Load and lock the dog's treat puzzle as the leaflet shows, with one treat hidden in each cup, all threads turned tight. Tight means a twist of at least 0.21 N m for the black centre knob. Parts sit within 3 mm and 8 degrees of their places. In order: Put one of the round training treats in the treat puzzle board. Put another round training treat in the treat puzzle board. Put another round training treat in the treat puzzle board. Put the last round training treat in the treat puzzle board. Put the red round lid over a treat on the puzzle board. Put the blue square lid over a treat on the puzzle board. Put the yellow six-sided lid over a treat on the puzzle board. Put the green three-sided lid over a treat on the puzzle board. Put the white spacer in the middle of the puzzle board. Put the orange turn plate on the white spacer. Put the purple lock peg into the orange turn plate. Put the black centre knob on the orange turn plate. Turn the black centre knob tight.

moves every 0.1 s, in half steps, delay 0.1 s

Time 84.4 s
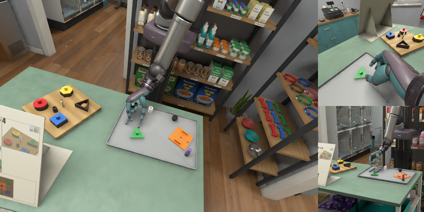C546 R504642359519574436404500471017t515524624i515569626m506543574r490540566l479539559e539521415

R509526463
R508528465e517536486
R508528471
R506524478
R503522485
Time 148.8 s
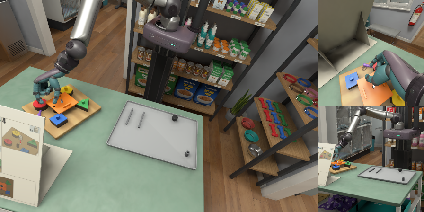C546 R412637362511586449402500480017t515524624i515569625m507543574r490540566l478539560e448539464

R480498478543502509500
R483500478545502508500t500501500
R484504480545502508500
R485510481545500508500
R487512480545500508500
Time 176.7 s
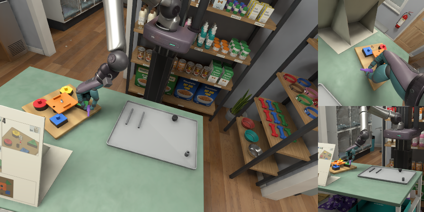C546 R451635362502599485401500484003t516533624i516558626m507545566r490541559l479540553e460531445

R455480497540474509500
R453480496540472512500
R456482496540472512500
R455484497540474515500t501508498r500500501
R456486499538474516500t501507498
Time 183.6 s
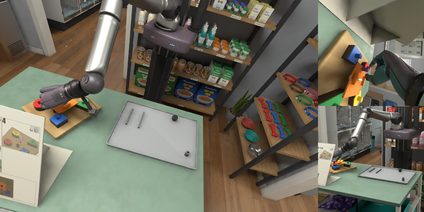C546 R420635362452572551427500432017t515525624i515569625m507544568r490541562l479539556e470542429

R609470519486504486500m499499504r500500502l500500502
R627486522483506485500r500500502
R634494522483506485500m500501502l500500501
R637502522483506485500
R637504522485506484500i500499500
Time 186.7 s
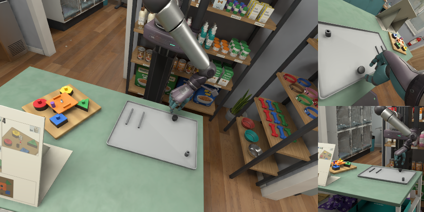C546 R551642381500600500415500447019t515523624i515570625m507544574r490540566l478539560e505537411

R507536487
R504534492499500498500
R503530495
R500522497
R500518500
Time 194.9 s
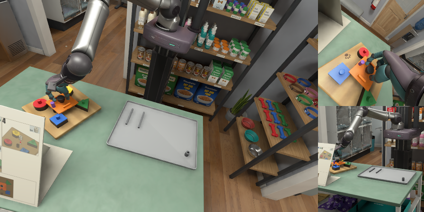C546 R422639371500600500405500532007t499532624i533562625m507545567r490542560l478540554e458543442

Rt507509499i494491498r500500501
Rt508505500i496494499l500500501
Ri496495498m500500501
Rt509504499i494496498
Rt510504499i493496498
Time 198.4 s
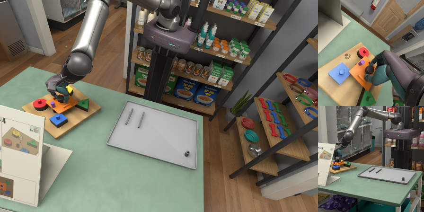C546 R422639371500600500405500532019t516524624i517571625m507545569r490542562l478540555e458543442

Rt484508500i515493500
Rt492509500i508492500
Rt500509499i500492499
Rt506510499i495491498
Rt507508499i494492498
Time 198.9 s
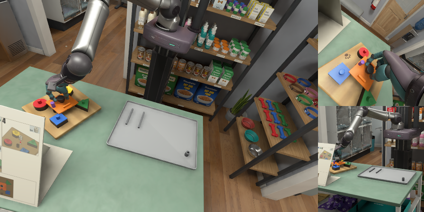C546 R422639371500600500405500532004t500533624i532561625m507545569r490542562l478540555e458543442

Rt508505500i496494499
Rt508504500i495495499
Rt509504499i494495498
Rt511504499i493496498
Rt512505498i493495497
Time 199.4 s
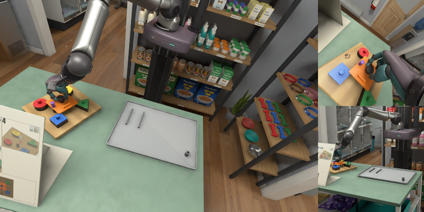C546 R422639371500600499405500532007t503531624i527563625m507545569r490542562l478540555e458543442

Rt512506498i492494498
Rt512507498i493493498
Rt510508498i494492498
Rt508509498
Rt503498500i498502500
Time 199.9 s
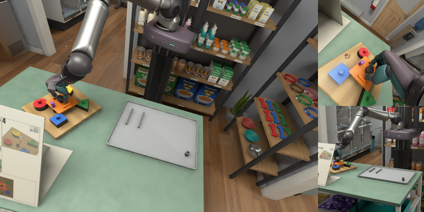C546 R422639371500600500405500532014t516527625i515567625m507545569r490542562l478540555e458543442

Rt502496500i500504500
Rt499496500i501504500
Rt492498500i507501500
Rt485502500i513497500
Rt483507499i516493499
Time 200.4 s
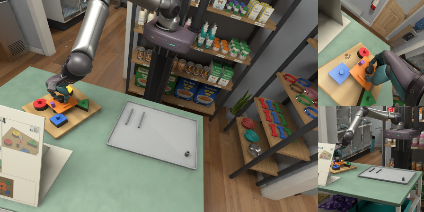C546 R422639371500600500405500532019t510524625i522570626m507545569r490542562l478540555e458543442

Rt489509499i511492499
Rt497509499i503492499
Rt504509500i497492499
Rt507509500i494491499
Rt508506500i495494499
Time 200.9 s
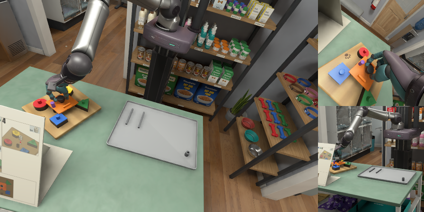C546 R422639371500600500405500532004t500534624i531560625m507545569r490542562l478540555e458543442

Rt508505499
Rt509504499i495495498
Rt510504499i494496498
Rt511505498i492496497
Rt512506498i492495497
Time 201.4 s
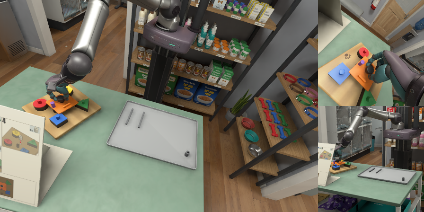C546 R422639371500600499405500532009t505530624i527563626m507545569r490542562l478540555e458543442

Rt511507498i492494498
R501498502t510508498i494492498
Rt508509498
Rt504499500i498500500
Rt502496500i498504500
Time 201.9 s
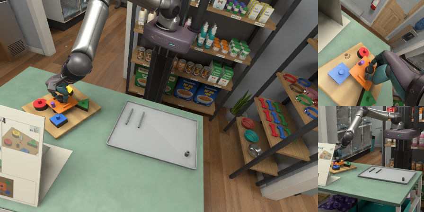C546 R422639372500600500405500532013t517527625i516567625m507545569r490542562l478540555e458543442

Ri499504500
Rt495497500i504503500
Rt488501500i512499500
Rt483505500i516495500
Rt485508499i514492499
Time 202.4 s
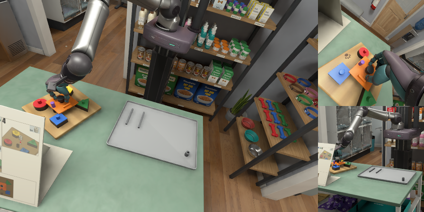C546 R422639371500600500405500532018t509524625i524570626m507545569r490542562l478540555e458543442

Rt493508499i506492499
Rt502509500i499491499
Rt507510500i494491499
Rt508506500
Ri495495498
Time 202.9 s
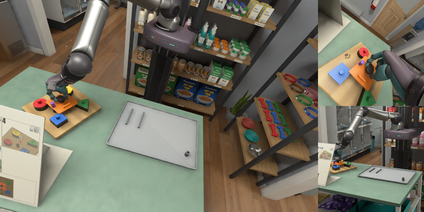C546 R422639371500600500405500532004t501534625i531560625m507545569r490542562l478540555e458543442

Rt508504499i495495498
Rt509504499i494496498
Rt511504499i493496498
Rt511505498i492495497
Rt511506498i492494498
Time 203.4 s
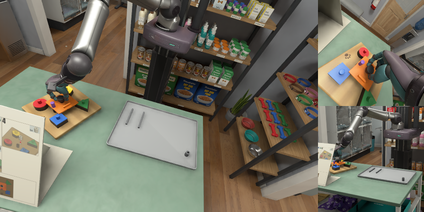C546 R422639371500600500405500532010t507529625i525564625m507545569r490542562l478540555e458543442

Rt510508498i493493498
Rt509509498
Rt505500500i497500500
Rt503497500i499503500
Rt502496500i499505500
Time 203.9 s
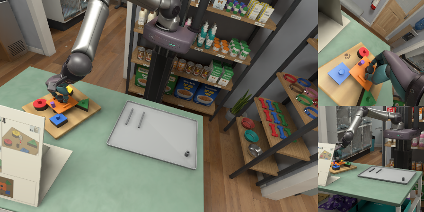C546 R422639372500600500405500532014t517527625i515567625m507545569r490542562l478540555e458543442

Rt499497499i502503499
Rt491499499i509501499
Rt484503500i515496500
Rt483507500i515493500
Rt490509500i509492500
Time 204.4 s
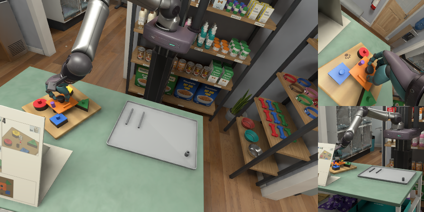C546 R422639371500600499405500532017t505525625i527569625m507545569r490542562l478540555e458543442

Rt498509499i501492499
Rt505510500i496491499
Rt507509499i494491498
Rt508506500i495494499
Rt508505499i495495498
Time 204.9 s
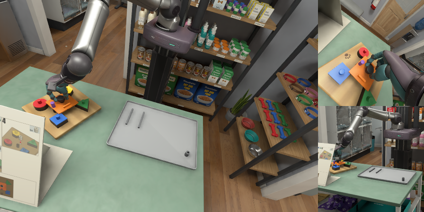C546 R422639371500600500405500532004t501534624i530560625m507545569r490542562l478540555e458543442

Rt509504499i494495498
Rt510504499i493496498
Rt511505499i493496498
Rt512506498i493495498
Rt511507498i493493498
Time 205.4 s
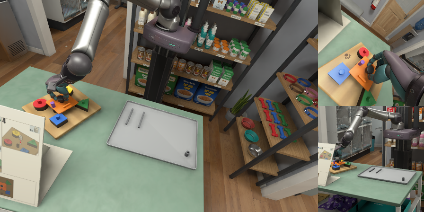C546 R422639371500600500405500532011t508529625i523565625m507545569r490542562l478540555e458543442

Rt510508498i494492498
Rt508509498
Rt504499499i498501499
Rt503496499i499504499
Rt501496500i500504500
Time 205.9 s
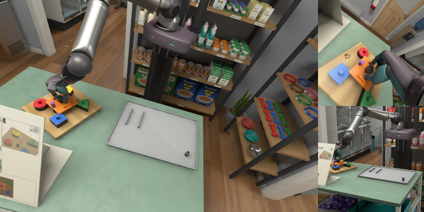C546 R422639371500600500405500532016t518525624i515569625m507545569r490542562l478540555e458543442

Rt494498500i505502500
Rt486502500i512499500
Rt482506500i516494500
Rt487508500i513492500
Rt495508500i505492500
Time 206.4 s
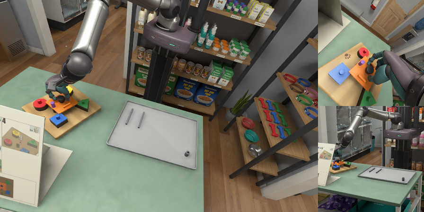C546 R422639371500600500405500532014t502527625i530567625m507545569r490542562l478540555e458543442

Rt503509500i497491499
Rt507510499i494491498
Rt508506499
Rt508505499i496494498
Rt509505499i495495498
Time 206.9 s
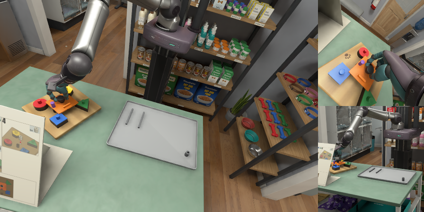C546 R422639371500600500405500532005t501533624i530561625m507545569r490542562l478540555e458543442

Rt510504499i494496498
Rt511505499i492496498
Rt512505498i492495497
Rt511507498i492494498
Rt511508498i494492498
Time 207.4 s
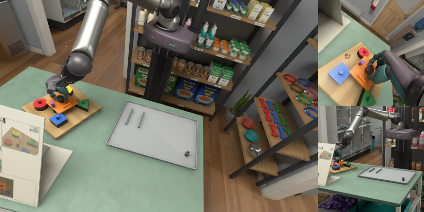C546 R422639371500600499405500532013t509528624i522566625m507545569r490542562l478540555e458543442

Rt509509498i496491498
Rt504500500i497500500
Rt502497500i498503500
Rt502496499i499504499
Rt497497499i503503499
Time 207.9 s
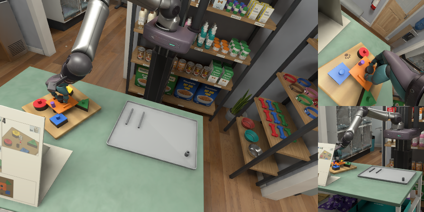C546 R422639371500600500405500532017t517525625i515569626m507545569r490542562l478540555e458543442

Rt489500500i510500500
Rt483505500i515495500
Rt484508500i515492500
Rt492508500i508492500
Rt500509499i500492499
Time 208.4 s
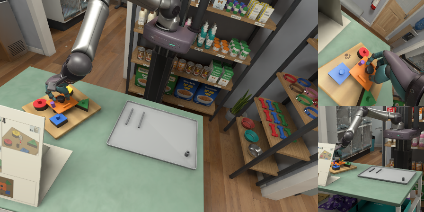C546 R422639371500600500405500532009t499530624i533564625m507545569r490542562l478540555e458543442

Rt506510499i495491498
Rt507509499i494492498
Rt508505500i495494499
Rt508504500i495495499
Rt509504499i494495498
Rt510504499i493495498
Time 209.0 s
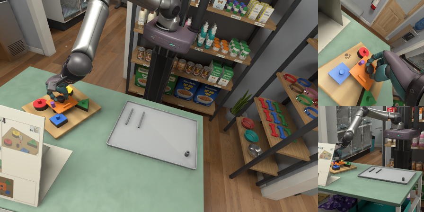C546 R422639371500600500405500532006t502532624i529562626m507545569r490542562l478540555e458543442

Rt512505498i493495497
Rt512506498i492494497
Rt512507498i493493498
Rt510508498i495492498
hold
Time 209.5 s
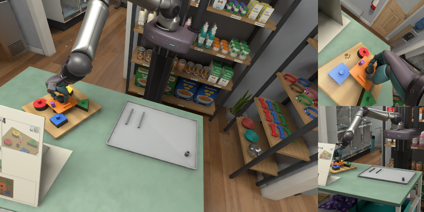C546 R422639371500600500405500532013t512527624i518566625m507545569r490542562l478540555e458543442

Rt503498500i498502500
Rt502496500i498505500
Rt500496500i501504500
Rt493498499i507502499
Rt485503500i514497500
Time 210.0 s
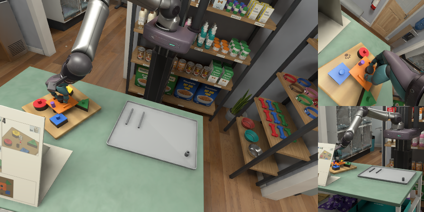C546 R422639371500600499405500532019t518524625i515571625m507545569r490542562l478540555e458543442

Rt483507500i516493500
Rt488509500i511492500
Rt497509499i503492499
Rt504509499i496491498
Rt507509499i494491498
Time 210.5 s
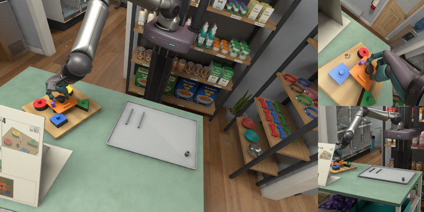C546 R422639371500600500405500532007t499532624i533562625m507545569r490542562l478540555e458543442

Rt508505500i495494499
hold
Rt509504499i494495498
Rt510504499i493496498
Rt511505498i492496497
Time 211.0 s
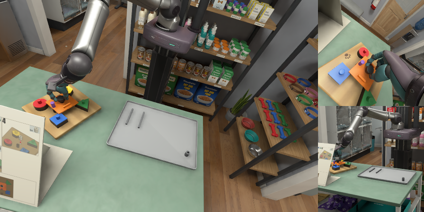C546 R422639371500600500405500532007t503531624i528562626m507545569r490542562l478540555e458543442

Rt512506498i493495497
Rt512507498i493493498
Rt510508498i494492498
Rt508509498
Rt504500500i497501500
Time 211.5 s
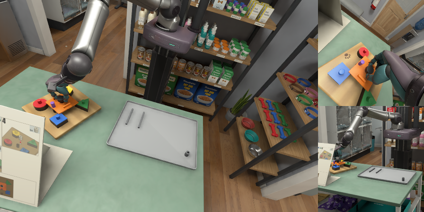C546 R422639372500600500405500532013t515527625i516567625m507545569r490542562l478540555e458543442

Rt503496500i499504500
Ri499504500
Rt496497499i504502499
Rt487501500i511499500
Rt483505500i516495500
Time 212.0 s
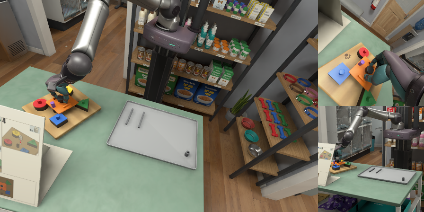C546 R422639371500600499405500532019t517524624i516571625m507545569r490542562l478540555e458543442

Rt485508500i514493500
Rt494509499i507492499
Rt502509499i499491499
Rt507510499i495491498
Rt508506500i495493499
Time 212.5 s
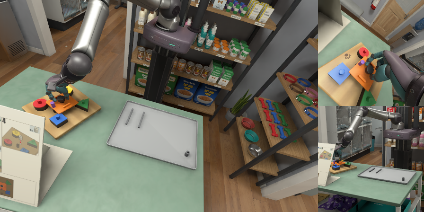C546 R422639371500600500405500532005t500533624i532561625m507545569r490542562l478540555e458543442

Ri495494499
Rt508505499i494495498
Rt509504499i493496498
Rt511504499i493496498
Rt512505499i493495498
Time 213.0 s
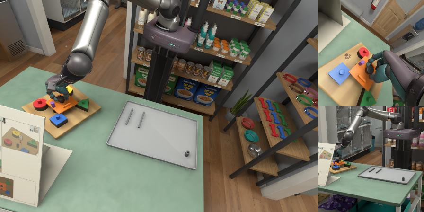C546 R422639371500600500405500532010t505530624i526564626m507545569r490542562l478540555e458543442

Rt512507498i493494497
Rt511508498i493493498
Rt509509498i495492498
Rt504500500i496500500
Rt502497499i498502499
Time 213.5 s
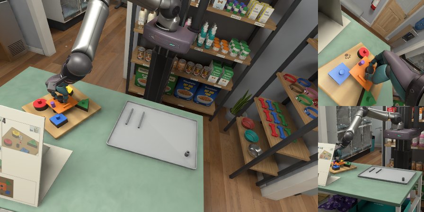C546 R422639371500600499405500532014t518527625i515568626m507545569r490542562l478540555e458543442

Rt501496499i499504499
Rt498497500i502503500
Rt490499500i508501500
Rt484503500i515496500
Rt483507500i515492500
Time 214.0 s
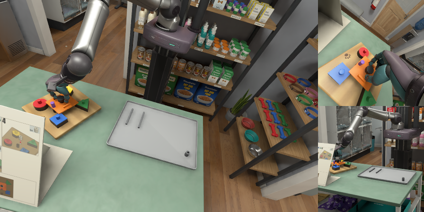C546 R422639371500600500405500532019t512524624i521571625m507545569r490542562l478540555e458543442

Rt490508500i509492500
Rt498509499i501492499
Rt505510499i496491498
Rt507509499i494491498
Rt508505500i495494499
